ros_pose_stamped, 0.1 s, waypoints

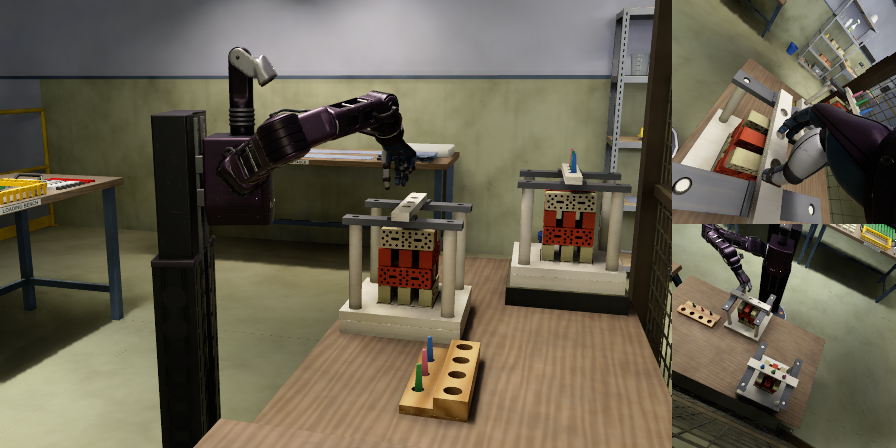R 423 -170 347, 0 -1 -100, 51 86 0, 53, tips 13 6 105, 20 71 106, 5 72 106, -8 34 55, -18 33 50. Base. Camera 310 -1736 586, -1 98 -21, 100 1 0
pose: {position: {x: 0.4229, y: -0.1701, z: 0.3473}, orientation: {x: 0.263, y: 0.965, z: -0.003, w: 0.001}}
gripper: {position: 0.0527}
thumb: {thumb_x: 0.0127, thumb_y: 0.0065, thumb_z: 0.1046}
index: {index_x: 0.0196, index_y: 0.0714, index_z: 0.1058}
middle: {middle_x: 0.0050, middle_y: 0.0722, middle_z: 0.1058}
ring: {ring_x: -0.0084, ring_y: 0.0337, ring_z: 0.0555}
little: {little_x: -0.0179, little_y: 0.0326, little_z: 0.0498}
base: {forward: 0.0000, left: 0.0000, turn_left: 0.000}

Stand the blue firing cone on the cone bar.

pose: {position: {x: 0.4226, y: -0.1707, z: 0.3480}, orientation: {x: 0.269, y: 0.963, z: -0.001, w: 0.005}}
gripper: {position: 0.0534}
thumb: {thumb_x: 0.0127, thumb_y: 0.0066, thumb_z: 0.1047}
index: {index_x: 0.0200, index_y: 0.0717, index_z: 0.1058}
middle: {middle_x: 0.0059, middle_y: 0.0730, middle_z: 0.1058}
ring: {ring_x: -0.0082, ring_y: 0.0334, ring_z: 0.0556}
little: {little_x: -0.0174, little_y: 0.0326, little_z: 0.0488}
base: {forward: 0.0222, left: -0.0700, turn_left: 0.000}
